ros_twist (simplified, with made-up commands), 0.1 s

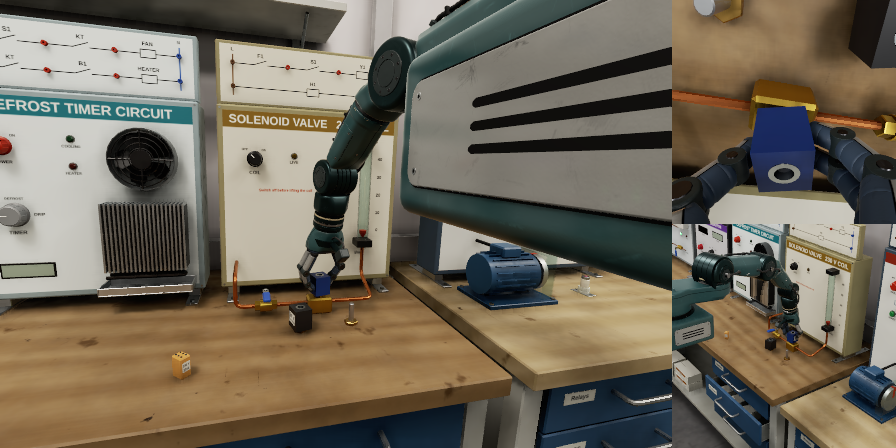R 645 104 65, 21 6 -98, -21 98 2, 26, tips 0 -21 121, 10 20 123, -10 20 123. Camera -13 267 313, 94 -28 -18, -28 -96 3

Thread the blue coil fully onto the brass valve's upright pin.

twist: {linear: {x: -0.001, y: 0.000, z: 0.000}, angular: {x: 0.00, y: 0.00, z: 0.00}}
gripper: {position: 0.011}
thumb: {thumb_x: 0.000, thumb_y: -0.056, thumb_z: 0.032}
index: {index_x: 0.000, index_y: 0.045, index_z: 0.019}
middle: {middle_x: 0.000, middle_y: 0.045, middle_z: 0.019}
